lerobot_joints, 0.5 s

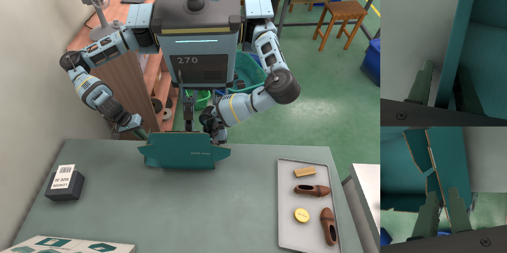R joints 91 63 -86 114 95 -67 46, 416 -234 484, -1 38 -92, 3 -92 -38, 15. L joints 104 15 -125 108 57 -68 108, 419 82 362, 32 12 -94, 3 -99 -12, 27. Torso joints 479. Base. Camera 955 105 1280, -60 -13 -79, -10 99 -9
{"right_j1.pos": 91.1, "right_j2.pos": 63.0, "right_j3.pos": -86.3, "right_j4.pos": 114.4, "right_j5.pos": 94.8, "right_j6.pos": -66.9, "right_j7.pos": 46.0, "right_grip.pos": 13, "left_j1.pos": 104.3, "left_j2.pos": 14.7, "left_j3.pos": -125.0, "left_j4.pos": 108.0, "left_j5.pos": 56.6, "left_j6.pos": -68.2, "left_j7.pos": 107.8, "left_grip.pos": 24, "t1.pos": 478.9, "forward.pos": 0.0, "left.pos": 0.0, "turn_left.pos": 0.0}

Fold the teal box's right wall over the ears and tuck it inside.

{"right_j1.pos": 82.6, "right_j2.pos": 68.1, "right_j3.pos": -88.0, "right_j4.pos": 103.9, "right_j5.pos": 103.9, "right_j6.pos": -57.6, "right_j7.pos": 24.2, "right_grip.pos": 0, "left_j1.pos": 103.2, "left_j2.pos": 14.2, "left_j3.pos": -125.9, "left_j4.pos": 107.1, "left_j5.pos": 55.0, "left_j6.pos": -68.0, "left_j7.pos": 108.7, "left_grip.pos": 24, "t1.pos": 479.3, "forward.pos": -0.1, "left.pos": 0.0, "turn_left.pos": 0.0}
